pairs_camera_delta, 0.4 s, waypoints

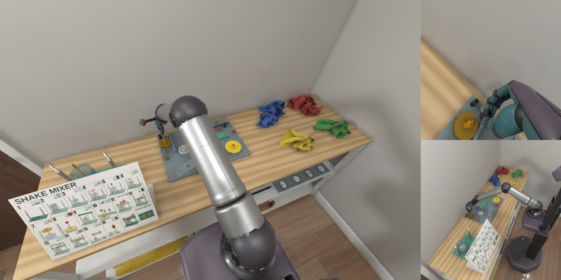R -280 -58 987, -1 66 75, -51 -65 56, 9, tips 15 34 124, 23 58 125, 6 58 125, -10 43 56, -22 42 51. Base. Camera 832, 0 -66 -75

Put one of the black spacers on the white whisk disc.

position x=-90 y=+30 z=-77 rotation rx=+0.0 ry=-4.2 rz=-5.0 grip=-9 thumb thumb_x=+1 thumb_y=+10 thumb_z=-3 index index_x=-1 index_y=-4 index_z=-1 middle middle_x=+0 middle_y=-6 middle_z=-3 ring ring_x=+0 ring_y=+0 ring_z=+0 little little_x=+0 little_y=+0 little_z=+0 | base forward=+0 left=+0 turn_left=+0.0
